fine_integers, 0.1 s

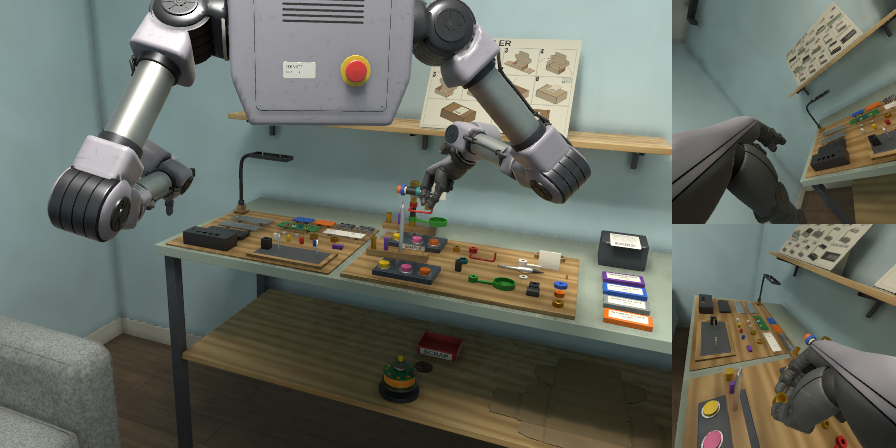R 412 -333 977, -7 28 -96, 97 24 0, 11, tips 15 34 124, 22 60 125, 5 60 125, -12 42 56, -28 40 51. L 339 310 1030, 50 0 -86, -86 0 -50, 96, tips 15 12 123, 26 -105 124, 5 -106 125, -16 -106 122, -40 -102 103. Base. Camera -1011 89 1377, 95 -12 -30, -12 -99 2
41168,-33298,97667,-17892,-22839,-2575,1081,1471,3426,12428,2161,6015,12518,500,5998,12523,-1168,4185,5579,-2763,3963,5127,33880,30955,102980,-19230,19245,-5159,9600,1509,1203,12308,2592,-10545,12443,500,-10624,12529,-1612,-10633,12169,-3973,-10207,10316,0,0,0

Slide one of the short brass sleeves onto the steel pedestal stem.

40699,-28817,100671,-15837,-24098,-2373,0,1582,4605,12048,2163,5448,12350,500,5412,12330,-1156,4190,5571,-2740,3971,5120,33907,30987,103012,-19228,19242,-5158,9600,1500,1195,12309,2592,-10541,12444,500,-10617,12531,-1611,-10632,12169,-3972,-10201,10319,18,12,-1
